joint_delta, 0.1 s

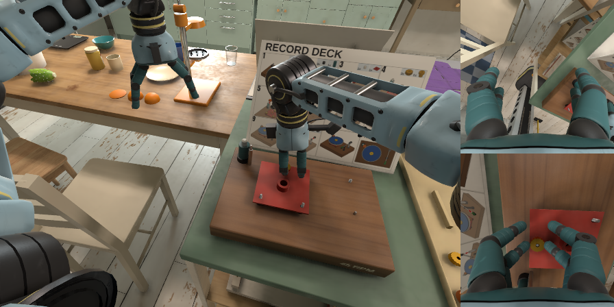R joints 106 -16 -114 49 -68 88 44, 513 65 83, 5 -20 -98, -97 -26 0, 31, tips 19 -24 131, 19 24 131, -19 19 129, -19 -20 130. L joints 126 65 -108 90 -76 105 -20, 468 380 214, -1 0 -100, 71 -70 -1, 112, tips 19 66 131, 19 -66 131, -19 -66 131, -19 66 131. Torso joints 651. Base. Camera 126 39 492, 62 31 -72, 45 -89 0

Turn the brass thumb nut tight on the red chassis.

R512531515565462458305501t500500500i500500500m500502501r500497501 Li500500500 B500500500
